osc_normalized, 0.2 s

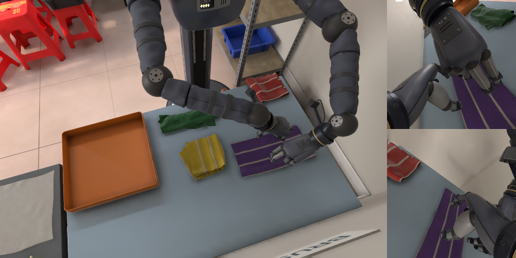R 550 100 73, 1 0 -100, 9 100 0, 75, tips 15 1 124, 24 92 126, 6 92 126, -10 40 66, -21 40 59. L 642 109 73, 1 -1 -100, -4 100 -1, 75, tips 15 -2 124, 24 -91 126, 7 -92 125, -10 -40 66, -21 -39 60. Base. Camera 829 -262 847, -44 10 -89, 28 96 -3

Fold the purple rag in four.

[0.009, 0.029, -0.006, 0.002, 0.015, 0.054, -0.57, 0.000, 0.000, 0.000, 0.000, 0.000, 0.000, 0.000, 0.000, 0.000, 0.000, 0.000, 0.000, 0.000, 0.000, 0.000, 0.019, -0.033, -0.008, 0.009, 0.014, -0.065, -0.56, 0.000, 0.000, 0.000, 0.000, 0.000, 0.000, 0.000, 0.000, 0.000, 0.000, 0.000, 0.000, 0.000, 0.000, 0.000, 0.000, 0.000, 0.000]
